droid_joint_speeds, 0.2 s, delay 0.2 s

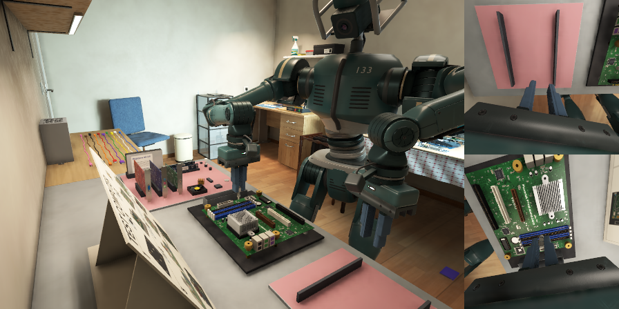R joints 65 31 -68 97 -110 100 -13, 466 -125 123, 0 0 -100, 96 -28 0, 11. L joints 107 43 -123 98 -80 68 18, 476 228 131, -1 1 -100, -52 -85 0, 24. Torso joints 418. Base. Camera 1000 319 443, -71 -63 -31, -66 75 1

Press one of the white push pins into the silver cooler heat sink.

[0.19, -0.69, -0.10, -0.93, -0.09, -0.14, -0.17, 1.00, 0.00, 0.00, 0.00, 0.00, 0.00, 0.00, 0.00, 0.78, 0.000, 0.000, 0.000, 0.00]
